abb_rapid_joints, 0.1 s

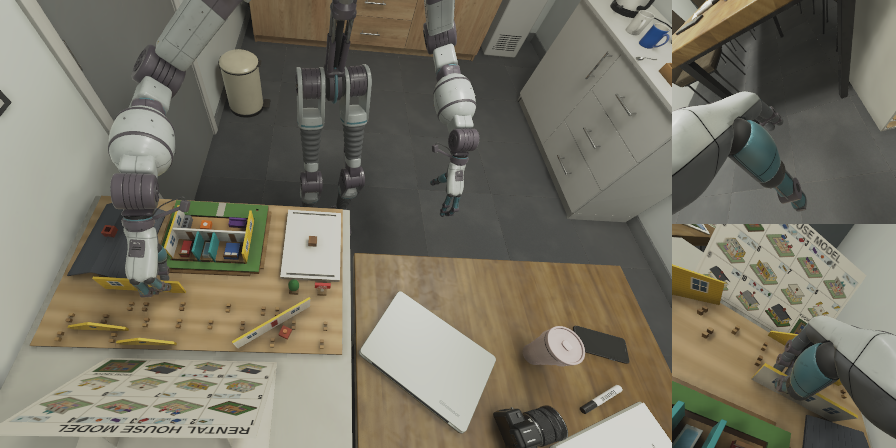R joints 3 45 7 98 34 -54 18, 590 -583 829, 8 -2 -100, 97 -23 8, 3, tips 21 44 153, 34 67 155, 9 67 155. L joints -25 28 6 109 29 -46 6, 304 390 620, -14 -9 -99, -99 -3 15, 119, tips 22 14 152, 30 -130 154, 6 -130 154. Torso joints 556. Base. Camera 964 -267 1661, -49 17 -85, 20 98 8
T_ROB_R: MoveAbsJ [3.2,45.2,7.0,98.4,33.6,-53.9,18.1], vmax, fine, tool0;
T_ROB_R: g_MoveTo 2.9;
T_ROB_R: Set_thumb [21.2,43.9,153.4];
T_ROB_R: Set_index [34.4,67.1,155.3];
T_ROB_R: Set_middle [9.3,67.3,155.2];
T_ROB_L: MoveAbsJ [-25.1,27.9,6.1,108.9,29.1,-45.7,6.5], vmax, fine, tool0;
T_ROB_L: g_MoveTo 119.0;
T_ROB_L: Set_thumb [21.5,13.6,151.9];
T_ROB_L: Set_index [29.9,-129.6,153.6];
T_ROB_L: Set_middle [5.8,-130.1,154.5];
Set_torso [555.6];
Set_base [0.0,0.0,0.0];

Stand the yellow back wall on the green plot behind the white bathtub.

T_ROB_R: MoveAbsJ [3.2,45.3,7.1,98.5,33.6,-54.0,18.1], vmax, fine, tool0;
T_ROB_R: g_MoveTo 0.0;
T_ROB_R: Set_thumb [23.8,64.0,145.9];
T_ROB_R: Set_index [31.8,59.3,151.2];
T_ROB_R: Set_middle [8.3,59.5,150.1];
